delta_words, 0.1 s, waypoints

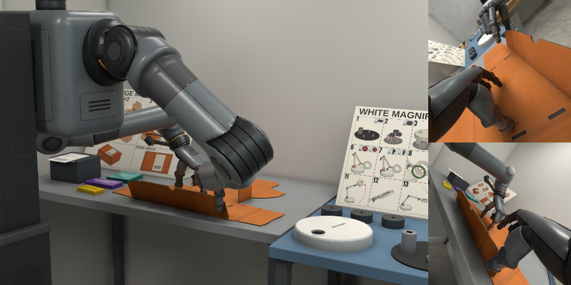R 8 431 1536, -8 86 50, -15 -51 85, 49, tips 17 2 124, 28 90 125, 6 44 75, -13 40 67. L -58 476 1713, 1 100 -1, -81 1 59, 53, tips 17 2 123, 28 -91 125, 6 -44 75, -13 -40 67. Base. Camera 494, 0 19 98, 100 -1 0

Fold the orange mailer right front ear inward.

R right 10 up 6 away 31 ccw 10 open 1t500500500m500500500r500500500 L left 4 down 22 away 2 tipleft 1 close 15t499491501i500503500m500500500r500500500 B500500500
